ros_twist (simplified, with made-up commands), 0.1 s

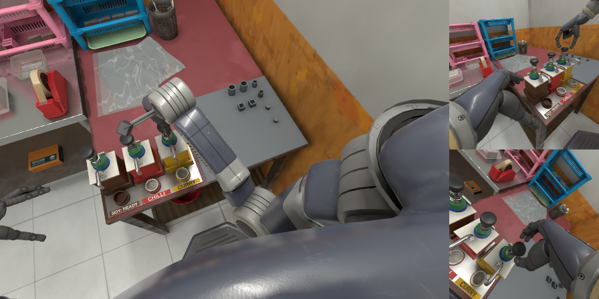R 478 20 227, 1 1 -100, 96 27 2, 44, tips 15 16 124, 25 75 125, 7 75 126, -10 42 57, -22 41 52. L 349 374 192, 4 -61 -79, -92 28 -26, 96, tips 15 12 123, 21 -106 124, 4 -106 125, -13 -107 122, -28 -104 102. Base. Head -22 64. Camera 90 -21 763, 41 -16 -90, -37 -93 0

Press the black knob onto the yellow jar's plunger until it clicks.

right_twist: {linear: {x: 0.001, y: 0.000, z: 0.020}, angular: {x: 0.00, y: 0.00, z: 0.00}}
right_gripper: {position: 0.047}
right_thumb: {thumb_x: 0.000, thumb_y: 0.000, thumb_z: 0.000}
right_index: {index_x: -0.009, index_y: -0.004, index_z: 0.001}
right_middle: {middle_x: 0.000, middle_y: -0.011, middle_z: -0.009}
right_ring: {ring_x: 0.000, ring_y: 0.000, ring_z: 0.000}
right_little: {little_x: 0.000, little_y: 0.000, little_z: 0.000}
left_twist: {linear: {x: 0.000, y: 0.000, z: 0.000}, angular: {x: 0.00, y: 0.00, z: 0.00}}
left_gripper: {position: 0.096}
left_thumb: {thumb_x: 0.000, thumb_y: 0.000, thumb_z: 0.000}
left_index: {index_x: 0.000, index_y: 0.000, index_z: 0.000}
left_middle: {middle_x: 0.000, middle_y: 0.000, middle_z: 0.000}
left_ring: {ring_x: 0.000, ring_y: 0.000, ring_z: 0.000}
left_little: {little_x: 0.000, little_y: 0.000, little_z: 0.000}
cmd_vel: {linear: {x: 0.000, y: 0.000}, angular: {z: 0.00}}
head: {pan: 0.00, tilt: 0.00}
